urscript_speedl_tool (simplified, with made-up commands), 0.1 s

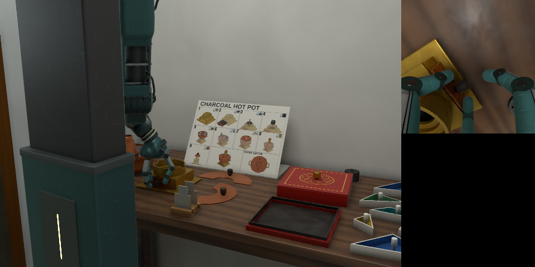R -164 497 1379, 0 100 0, -100 0 -6, 52, tips 0 -35 152, 30 18 153, -28 16 152. Base. Camera 542, 0 23 97, 100 0 0

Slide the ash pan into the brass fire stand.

speedl(in_tool([0.033, 0.013, -0.080, 0.00, 0.00, 0.00]), a=5)
rq_move(162)
set_thumb([0.000, 0.000, 0.000])
set_index([0.000, 0.000, 0.000])
set_middle([0.000, 0.000, 0.000])
set_base([0.000, 0.000, 0.00])
